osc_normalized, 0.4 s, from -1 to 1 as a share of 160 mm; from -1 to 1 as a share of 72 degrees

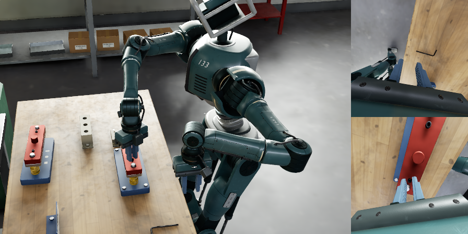R 421 171 126, 1 -2 -100, -91 -41 0, 15. L 296 429 168, 0 -1 -100, 99 -11 0, 32. Base. Camera 703 1416 1154, -28 -78 -56, -95 32 2

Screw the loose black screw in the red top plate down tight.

[-0.004, 0.000, 0.001, 0.003, 0.014, 0.626, 0.73, 0.000, 0.000, 0.000, 0.000, 0.000, 0.000, 0.42, 0.000, 0.000, 0.000]
